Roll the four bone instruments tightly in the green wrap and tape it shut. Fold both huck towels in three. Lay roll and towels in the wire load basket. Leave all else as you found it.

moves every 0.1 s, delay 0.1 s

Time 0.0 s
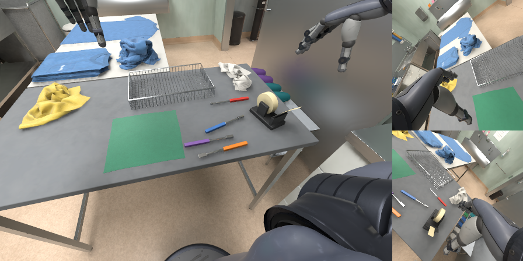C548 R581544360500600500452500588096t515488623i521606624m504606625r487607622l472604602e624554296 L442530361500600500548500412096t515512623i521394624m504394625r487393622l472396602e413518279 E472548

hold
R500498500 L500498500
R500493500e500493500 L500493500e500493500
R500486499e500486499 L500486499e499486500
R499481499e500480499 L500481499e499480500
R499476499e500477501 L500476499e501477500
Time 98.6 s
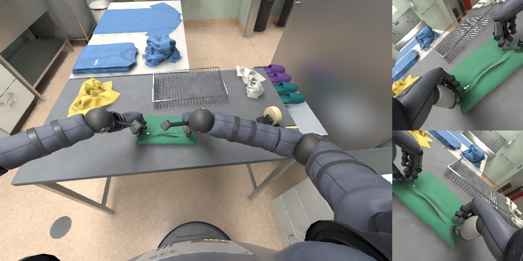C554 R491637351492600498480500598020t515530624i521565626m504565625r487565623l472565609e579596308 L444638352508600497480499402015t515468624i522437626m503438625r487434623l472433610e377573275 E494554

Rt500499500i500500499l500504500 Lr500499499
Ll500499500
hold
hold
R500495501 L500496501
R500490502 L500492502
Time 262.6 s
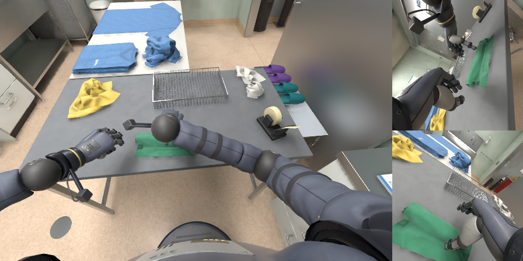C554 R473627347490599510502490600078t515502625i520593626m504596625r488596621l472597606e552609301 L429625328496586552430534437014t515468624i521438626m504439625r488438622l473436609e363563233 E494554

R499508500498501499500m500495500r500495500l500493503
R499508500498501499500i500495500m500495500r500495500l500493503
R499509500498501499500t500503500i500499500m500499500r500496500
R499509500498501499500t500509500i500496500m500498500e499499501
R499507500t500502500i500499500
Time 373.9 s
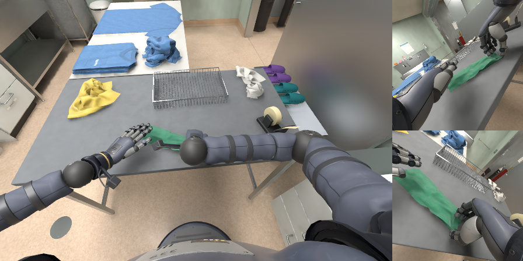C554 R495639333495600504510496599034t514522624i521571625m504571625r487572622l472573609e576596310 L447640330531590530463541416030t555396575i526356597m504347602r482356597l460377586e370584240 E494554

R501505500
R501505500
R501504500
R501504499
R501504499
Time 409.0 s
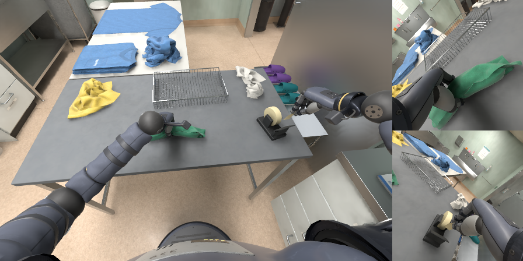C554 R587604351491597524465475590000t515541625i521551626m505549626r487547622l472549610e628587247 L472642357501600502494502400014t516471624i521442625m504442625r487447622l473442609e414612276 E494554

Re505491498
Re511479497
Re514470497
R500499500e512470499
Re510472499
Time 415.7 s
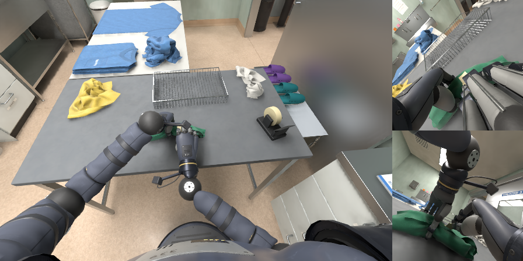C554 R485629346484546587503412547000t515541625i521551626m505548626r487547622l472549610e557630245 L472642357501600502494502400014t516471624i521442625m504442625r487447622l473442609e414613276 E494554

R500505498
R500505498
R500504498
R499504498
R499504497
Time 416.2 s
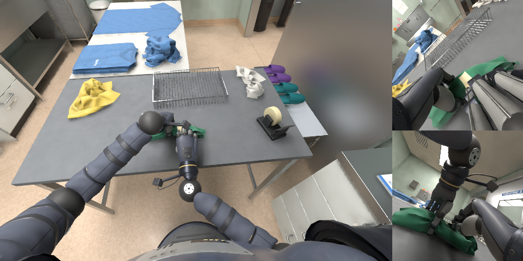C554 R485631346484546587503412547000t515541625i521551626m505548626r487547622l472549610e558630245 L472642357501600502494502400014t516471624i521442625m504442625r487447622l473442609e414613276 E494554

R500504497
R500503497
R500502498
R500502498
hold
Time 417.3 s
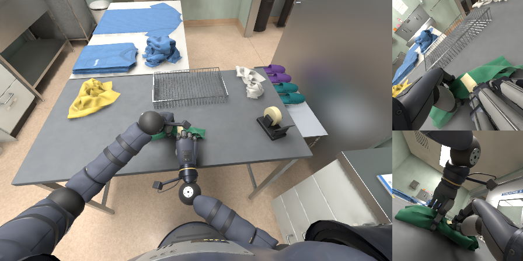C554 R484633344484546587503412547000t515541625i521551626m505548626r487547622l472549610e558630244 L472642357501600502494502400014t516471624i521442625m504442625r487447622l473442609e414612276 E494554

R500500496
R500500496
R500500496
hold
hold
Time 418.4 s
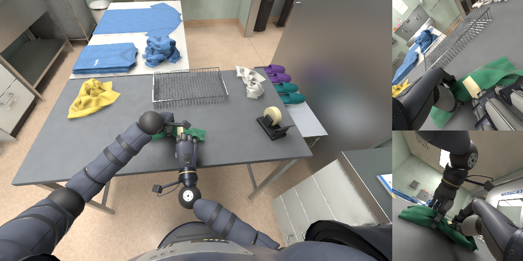C554 R484633341484546587503412547000t515541625i521551626m505548626r487547622l472549610e559630242 L472642357501600502494502400014t515471624i521442625m504442625r487447622l473442609e414613276 E494554

R499500496
R500500496
R500500496 Lr500501500
R500500496
hold
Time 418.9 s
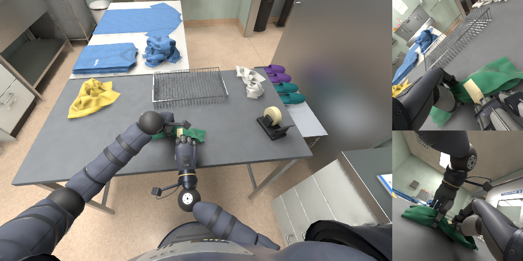C554 R484633339484546587503412547000t515541625i521551626m505548626r487547622l472549610e559630241 L472642357500600502494502400014t515472624i521442625m504442625r487447622l473441609e414613276 E494554

R500500499
R500500499
hold
hold
hold
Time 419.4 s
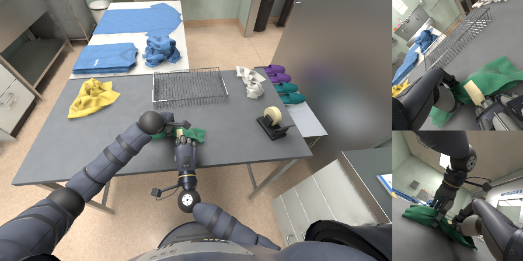C554 R484634339484546587503412547000t515541625i521551626m505548626r487547622l472549610e559630241 L472642357500600502494502400015t515472624i521442625m504442625r487448622l473441609e414613276 E494554

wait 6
R500500498
R500500497
R499500496
R499500496
R499500495
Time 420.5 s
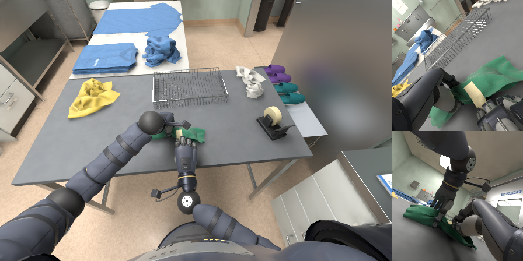C554 R484633337484546587503412547000t515541625i521551626m505548626r487547622l472549610e559630240 L472642357500600502494502400015t515473625i521442625m504442625r487448622l473441609e414613276 E494554

R500501495
R500501497
hold
hold
hold
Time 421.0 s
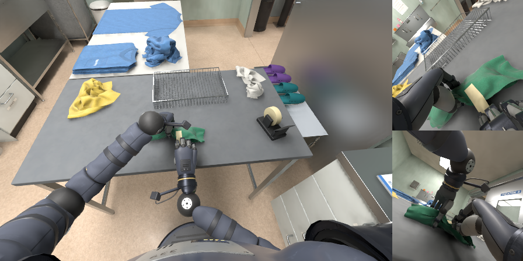C554 R484634336484546587503412547000t515541625i521551626m505549626r487547622l472549610e559630239 L472642357500600502493502400016t515473625i521442625m504442625r487448622l473441610e414613276 E494554

R500498499 L500499500
R500497499501499499500 L500498500
R500497499 L500497500
R500498500
R500498500 L500498500
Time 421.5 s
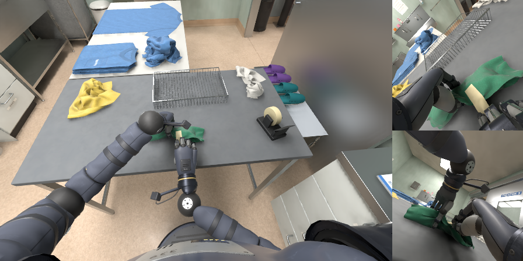C554 R484633336483546587502411546000t515541625i521551626m505549626r487547622l472549610e560630240 L472642357500600502493502400016t515473625i521442625m504442625r487448622l473441610e414612276 E494554

L500498500
R500498500 L500496500496500501500
L500495500492500501500
R501499501 L501495501491500500500
R501499502 L501495500491500500500
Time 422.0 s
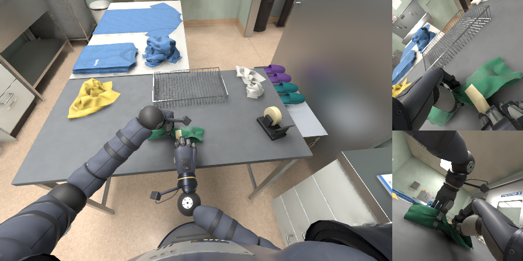C554 R484632336483546587502411546000t515541625i521551626m505549626r487547622l472549610e560630240 L472640356500600493493493400017t515473625i521442625m504442625r487448622l473441610e416611279 E494554

R500498502 L500494500491500501500
R500498502 L500494500491500501500
L500495500490500501500
R500499502 L500496500490500501500
R500499502 L501495500490500501500
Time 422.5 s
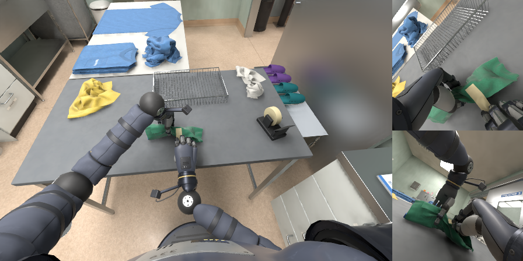C554 R484631338484546588502411546000t515541625i521551626m505549626r487547622l472549610e560630240 L472638355498597476493475403017t515473625i521441626m504442625r487448622l473441610e420607286 E494554

R501499502501500500500 L500495500490500500500
R501499502 L500496500490499500500
R500498502501500500500 L500496500490500501500
R500498502 L500497500490500501500e504487514
R500499502501500500500 L500497500490500501500e500483515
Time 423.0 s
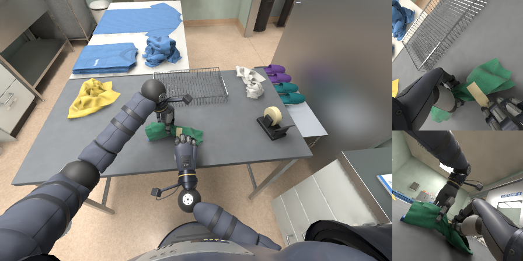C554 R484631339484544588502411545000t515541625i521551626m505549626r487547622l472549610e559630241 L472636355497591458494458410014t516471624i521441626m504442625r487447622l473442609e423602292 E494554

R500500502 L500498500490500501500e499482515
R500500502501500500500 L500498499490500501500e500483515
R501500503 L500498499490500501500e501483514
R501499503501500500500 L500498500490500501500e502483513
R500500502 L500498500491500500500
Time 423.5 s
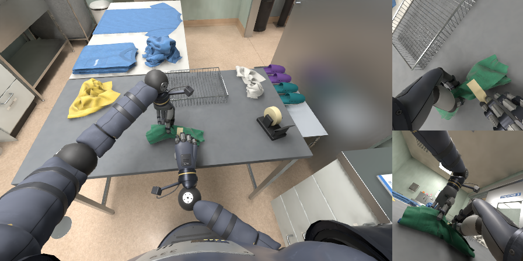C554 R484630340484543589502410544000t515541625i521551626m505549626r487547622l472549610e560630243 L472635354496581441495441419013t515470624i521443625m504442625r487447622l473442609e424593300 E494554

R500500502501500500500 L500499500492500500500e504488509
R500500502 L500499500492500501500
R500500502501500500500 L500499500493500501500e506489508
R500500502 L500500499493500501500
R500500502 L499499500493499501500e506490507
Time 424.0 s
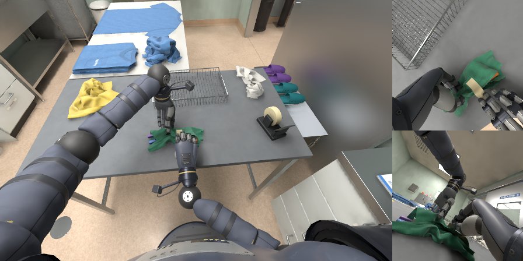C554 R484630341484542589502409542000t515541625i521551626m505549626r487547622l472549610e560630244 L472634353495571430496430429013t515470624i521443625m504442625r487448622l473442609e427587305 E494554

R500500501 L500499500
L500499500499500500500
hold
hold
hold
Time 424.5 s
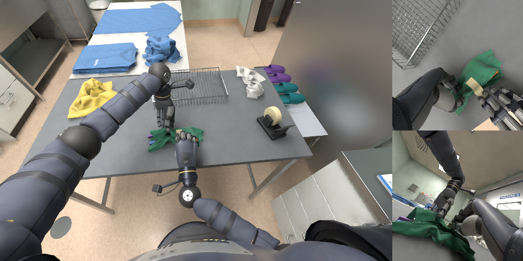C554 R484630342484542589502409542000t515541625i521551626m505549626r487547622l472549610e560630244 L472633353495569427496427431013t515470624i521443625m504442625r487448622l473442609e428585306 E494554

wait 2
L500501500i500499500m500499500r500498500l500499500
Lt500504500i500493500m500493500r500491500l499492500
Lt500507500i500487500m500488500r500483500l500490500
Lt500508500i500487500m500488500r501487500l499487500
Li500492500r501490500l500491500
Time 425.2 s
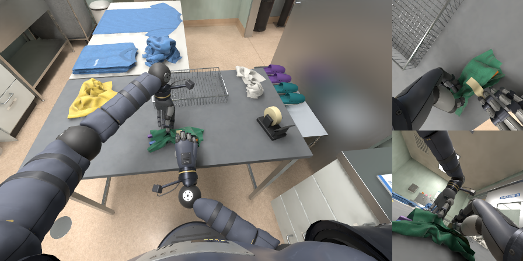C554 R484630342484542589502409542000t515541625i521551626m505549626r487547622l472549610e560630244 L472634354495569427496427431026t515474624i521434625m504433625r487436622l472433609e428585306 E494554

Lr500494500l500494500
hold
hold
hold
hold
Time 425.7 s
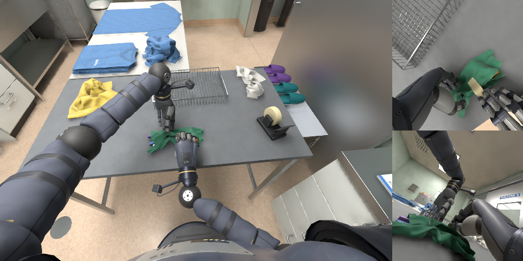C554 R484630342484542589502409542000t515541625i521551626m505549626r487547622l472549610e560630244 L472634354495569427496427431035t515478624i521428625m504428625r487428622l472426609e428585306 E494554

hold
hold
L498491502502499497500e489495499
L495483504506497495500e478492498
L490480503509495493500e470496493
L486481500511493492500
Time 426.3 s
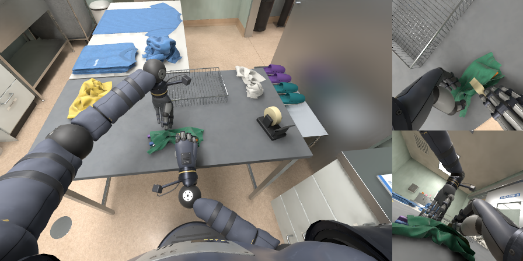C554 R484631342483542589502409542000t515541625i521551626m505549626r487547622l472549610e560630244 L470628355502574433495433426035t515478624i521428625m504428625r487428622l472426609e420584304 E494554

L484484497512492491500
L484487496512492492500
L484488495511493492500
L484488495511493491500
L484488495512492491500
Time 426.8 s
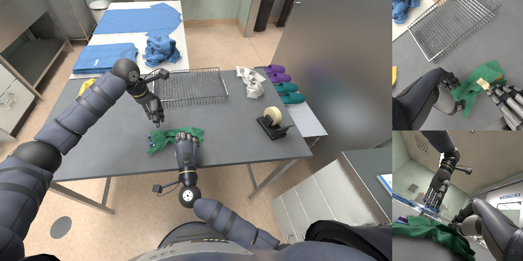C554 R484631342483542589502409542000t515541625i521551626m505549626r487547622l472549610e560630244 L462621354523585453497453412035t515478624i521428625m504428625r487428622l472426609e402588293 E494554

L484489494512492492500e475511472
L484491492513494493500e477511470
L485493490513495493500
L485495488514495494500
L485496486515496495500
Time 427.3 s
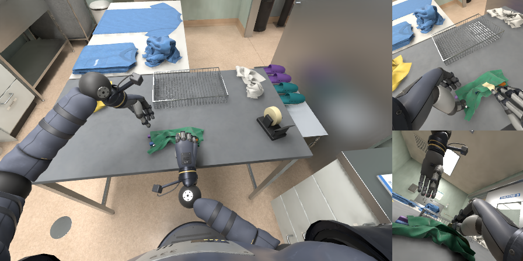C554 R484630342483542589502409542000t515541625i521551626m505549626r487547622l472549610e560630244 L455617350539590479503476403035t515478624i521428625m504428625r487428622l472426609e389593276 E494554

L485497486515496495500
L486497486515496495500
L487498487514497495500
L488498488512497495500
L491499491509498496500
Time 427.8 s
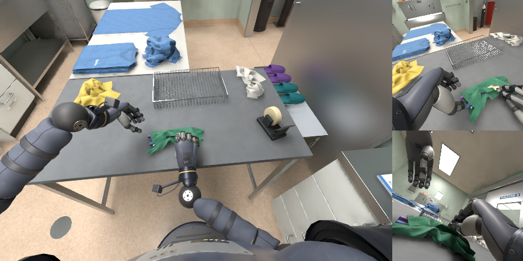C554 R484630342483542589502409542000t515541625i521551626m505549626r487547622l472549610e560630245 L447615344548588506509502400035t515478624i521428625m504428625r487428622l472426609e378593254 E494554

L494499493507499498500
hold
hold
hold
hold
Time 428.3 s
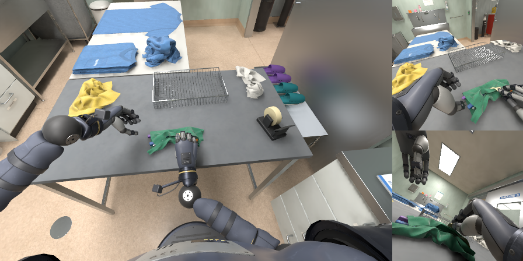C554 R484630342484542589502409542000t515541625i521551626m505549626r487547622l472549610e560630244 L446615342549586512510508401035t515478624i521428625m504428625r487428622l472426609e376592249 E494554

R500496503497499500500
R501493506493498501500e500500500
R501489509489497501500e501500504
R501487511487496501500e502500509 L500500500
R500486512486496502500e502499514
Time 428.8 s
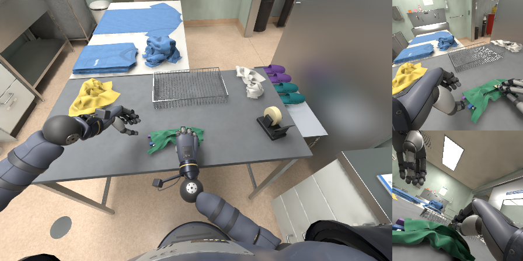C554 R484627345479554582501417555000t515541625i521551626m505549626r487547622l472549610e560630246 L446615342549586512510508401035t515478624i521428625m504428625r487428622l472426609e376592249 E494554

R500488512485496502500e504499522
R500490512485496502500e506498529
R500492512485497502500e508496535
R499493512484497501500e507493537
R499493512484497501500e503492534
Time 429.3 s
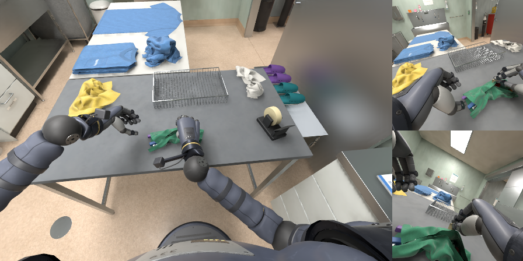C554 R484623351473572564500433574000t515542625i521551626m505549626r487547622l472549610e562629258 L446615342549586512510508401035t515478624i521428625m504428625r487428622l472426609e376592249 E494554

R499494512485497501500e503491534
R499494512485497502500e505489537
R500494512485497502500e507486539
R500495513484497501500e506483538
R499497513484498500500e500484533
